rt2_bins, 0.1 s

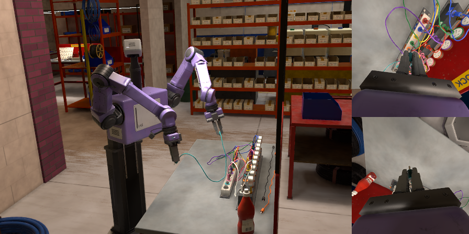R 471 -154 199, 24 -3 -97, -87 45 -23, 13. L 458 211 227, 25 12 -96, 68 68 27, 13. Base. Camera 1528 -1255 859, -66 70 -29, 73 68 -5

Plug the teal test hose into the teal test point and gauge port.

0 128 128 128 128 128 128 255 128 128 128 128 128 128 254 128 128 128
